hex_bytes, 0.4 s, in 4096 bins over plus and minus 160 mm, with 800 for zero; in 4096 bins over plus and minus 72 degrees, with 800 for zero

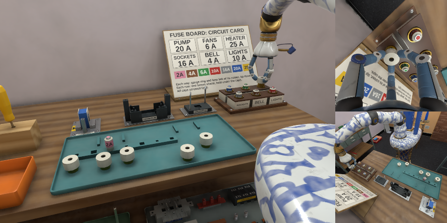R 382 281 896, -1 100 0, -80 -1 -60, 31, tips 0 -23 146, 21 12 146, -20 12 146. Base. Camera 371, -2 43 90, 100 4 0

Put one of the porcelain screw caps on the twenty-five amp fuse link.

8017FA845800800800E2C800800800800800800800800800800800800
